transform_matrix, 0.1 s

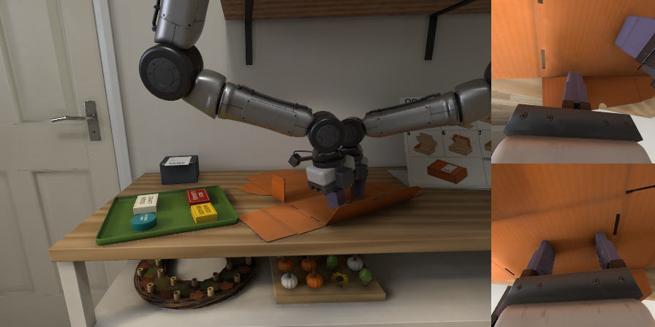R 315 -33 15, 0 0 -100, 45 -89 0, 70. L 196 36 43, 12 -23 -97, 44 -86 26, 0. Base. Camera -381 241 288, 97 0 -25, -1 -100 -3
right matrix: 0.892 0.451 -0.001 0.315 0.451 -0.892 0.000 -0.033 -0.001 0.000 -1.000 0.015; gripper: 0.070
left matrix: 0.889 0.442 0.117 0.196 0.458 -0.859 -0.230 0.036 -0.001 0.258 -0.966 0.043; gripper: 0.000
base: 0.000 0.000 0.000

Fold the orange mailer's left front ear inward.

right matrix: 0.891 0.454 -0.001 0.314 0.454 -0.891 -0.001 -0.034 -0.001 0.001 -1.000 0.006
left matrix: 0.889 0.442 0.117 0.195 0.457 -0.859 -0.230 0.037 -0.001 0.259 -0.966 0.043
